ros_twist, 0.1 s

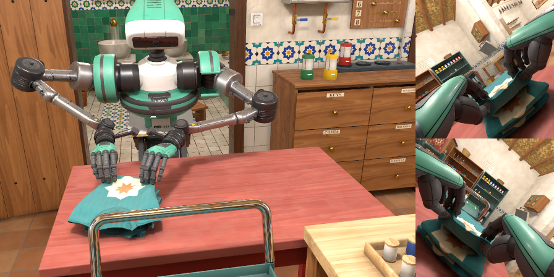R 552 -154 78, 60 9 -79, 79 5 61, 0, tips 16 46 121, 21 61 126, 4 61 126, -13 54 122, -27 56 109. L 575 -48 78, 50 -33 -80, -70 39 -60, 0, tips 18 -46 121, 22 -60 126, 4 -58 125, -12 -53 122, -28 -54 110. Base. Camera 1705 15 644, -93 10 -36, 12 99 -1

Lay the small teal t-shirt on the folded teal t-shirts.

right_twist: {linear: {x: -0.013, y: 0.005, z: -0.008}, angular: {x: 0.00, y: 0.00, z: 0.00}}
right_gripper: {position: 0.000}
right_thumb: {thumb_x: 0.000, thumb_y: 0.000, thumb_z: 0.000}
right_index: {index_x: 0.000, index_y: 0.000, index_z: 0.000}
right_middle: {middle_x: 0.000, middle_y: 0.000, middle_z: 0.000}
right_ring: {ring_x: 0.000, ring_y: 0.000, ring_z: 0.000}
right_little: {little_x: 0.000, little_y: 0.000, little_z: 0.000}
left_twist: {linear: {x: -0.013, y: 0.005, z: -0.008}, angular: {x: 0.00, y: 0.00, z: 0.00}}
left_gripper: {position: 0.000}
left_thumb: {thumb_x: 0.000, thumb_y: 0.000, thumb_z: 0.000}
left_index: {index_x: 0.000, index_y: 0.000, index_z: 0.000}
left_middle: {middle_x: 0.000, middle_y: 0.000, middle_z: 0.000}
left_ring: {ring_x: 0.000, ring_y: 0.000, ring_z: 0.000}
left_little: {little_x: 0.000, little_y: 0.000, little_z: 0.000}
cmd_vel: {linear: {x: 0.000, y: 0.000}, angular: {z: 0.00}}
